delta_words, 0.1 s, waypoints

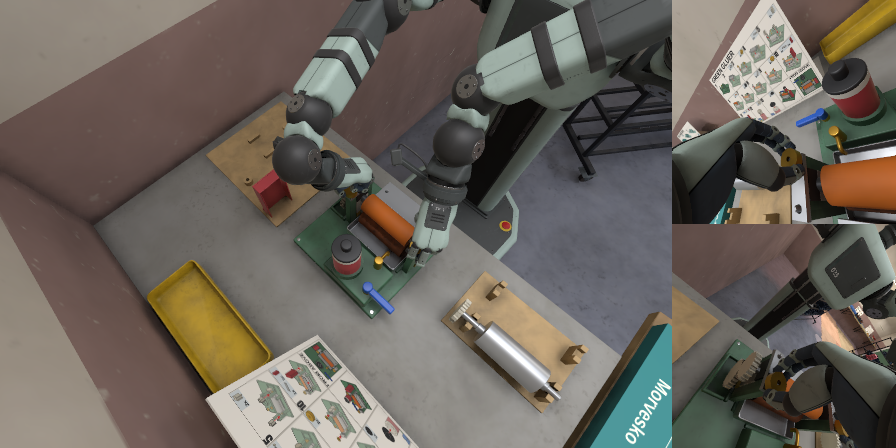R 3 568 342, -1 100 -1, 87 1 49, 20, tips 14 22 104, 20 55 105, 4 55 105, -8 36 47. L 120 568 220, -1 100 0, 24 0 97, 19, tips 14 -23 104, 20 -54 105, 5 -56 105, -8 -36 47. Base. Camera 715, -4 90 43, 100 5 0

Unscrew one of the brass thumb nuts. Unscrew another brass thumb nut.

R right 2 near 1 tipaway 0 close 14t498516495i498490497m501494498r500499501 L right 3 down 1 away 1 tipright 1 close 15t499487497i498509497m500509497r500500500 B501501500
